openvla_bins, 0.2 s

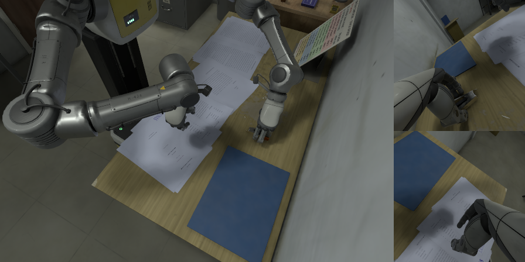R -25 -45 789, 31 2 95, -44 89 13, 17, tips 15 27 134, 17 73 136, 7 47 80, -11 43 71. L 241 4 873, 0 52 85, 32 -81 49, 38, tips 14 -23 134, 25 -77 135, 7 -78 135, -11 -45 65. Base. Camera 761, 0 -53 -85

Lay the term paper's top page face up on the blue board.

128 128 128 128 128 128 38 127 126 128 128 128 128 128 128 128 128 128 128 128 125 123 128 128 128 107 129 127 129 128 128 128 128 129 129 128 129 131 128 128 128
